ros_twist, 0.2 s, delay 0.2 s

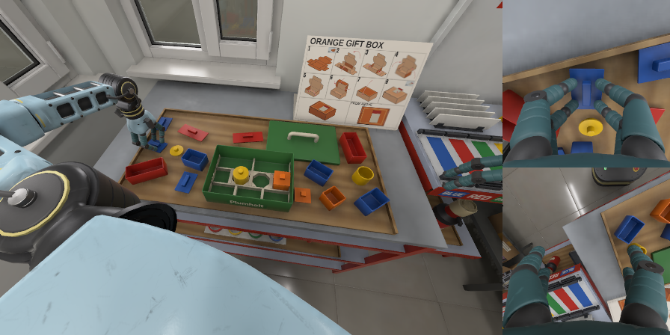R 515 -276 208, 0 0 -100, 0 100 0, 112, tips 19 -66 131, 19 66 131, -19 66 131, -19 -66 131. L 311 593 32, 0 0 -100, 99 17 0, 24, tips 18 20 131, 19 -20 131, -19 -20 131, -19 20 131. Base. Head 33 56. Camera 113 40 552, 47 30 -83, 54 -84 0

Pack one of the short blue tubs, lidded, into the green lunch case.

right_twist: {linear: {x: 0.000, y: 0.000, z: 0.000}, angular: {x: 0.00, y: 0.00, z: 0.00}}
right_gripper: {position: 0.112}
right_thumb: {thumb_x: 0.000, thumb_y: 0.000, thumb_z: 0.000}
right_index: {index_x: 0.000, index_y: 0.000, index_z: 0.000}
right_middle: {middle_x: 0.000, middle_y: 0.000, middle_z: 0.000}
right_ring: {ring_x: 0.000, ring_y: 0.000, ring_z: 0.000}
left_twist: {linear: {x: 0.000, y: 0.000, z: 0.000}, angular: {x: 0.00, y: 0.00, z: 0.00}}
left_gripper: {position: 0.011}
left_thumb: {thumb_x: 0.000, thumb_y: -0.013, thumb_z: 0.000}
left_index: {index_x: 0.000, index_y: 0.014, index_z: 0.000}
left_middle: {middle_x: 0.000, middle_y: 0.014, middle_z: 0.000}
left_ring: {ring_x: 0.000, ring_y: -0.011, ring_z: 0.000}
cmd_vel: {linear: {x: 0.000, y: 0.000}, angular: {z: 0.00}}
head: {pan: 0.00, tilt: 0.00}
